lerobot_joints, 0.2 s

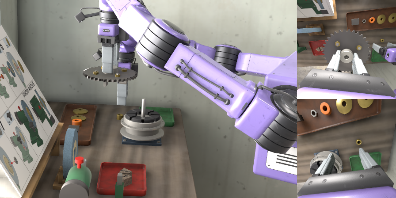R joints 86 13 112 51 -59 -130 -124, 643 -121 95, -1 1 -100, 45 -90 -1, 77. L joints 119 14 79 59 -19 -127 -77, 576 76 249, 0 0 -100, 22 -97 0, 38. Torso joints 609. Camera -103 1227 585, 42 -86 -30, -89 -45 6
{"right_j1.pos": 85.9, "right_j2.pos": 13.2, "right_j3.pos": 111.9, "right_j4.pos": 50.7, "right_j5.pos": -59.1, "right_j6.pos": -130.1, "right_j7.pos": -124.4, "right_grip.pos": 82, "left_j1.pos": 118.9, "left_j2.pos": 13.6, "left_j3.pos": 79.1, "left_j4.pos": 58.6, "left_j5.pos": -19.3, "left_j6.pos": -126.6, "left_j7.pos": -77.3, "left_grip.pos": 41, "t1.pos": 609.3}

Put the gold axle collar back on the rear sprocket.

{"right_j1.pos": 84.7, "right_j2.pos": 11.7, "right_j3.pos": 112.9, "right_j4.pos": 39.7, "right_j5.pos": -67.2, "right_j6.pos": -123.7, "right_j7.pos": -138.2, "right_grip.pos": 82, "left_j1.pos": 119.7, "left_j2.pos": 6.9, "left_j3.pos": 76.9, "left_j4.pos": 59.7, "left_j5.pos": -19.0, "left_j6.pos": -120.3, "left_j7.pos": -68.1, "left_grip.pos": 30, "t1.pos": 609.8}
